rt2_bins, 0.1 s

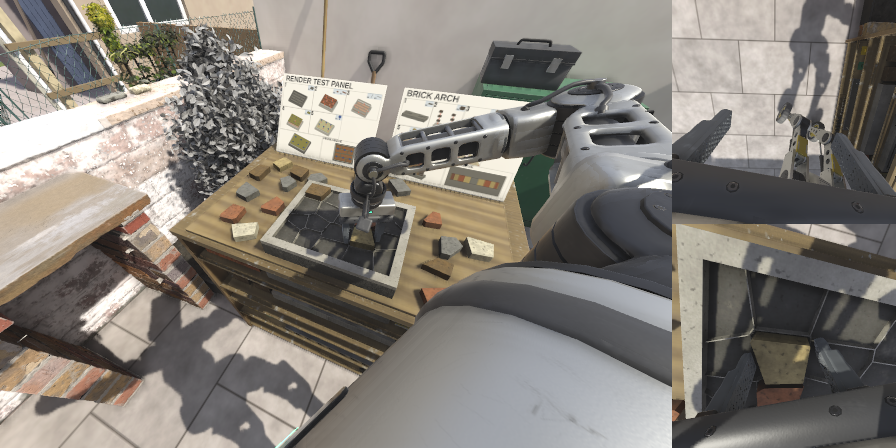R 343 -307 80, 0 0 -100, 55 83 0, 66. L 330 400 359, 0 0 -100, 33 -94 0, 110. Base. Head -37 47. Camera 103 -48 498, 54 -41 -73, -60 -80 0

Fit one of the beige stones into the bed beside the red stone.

0 128 128 129 128 128 128 91 128 128 128 128 128 128 0 128 128 128 128 128
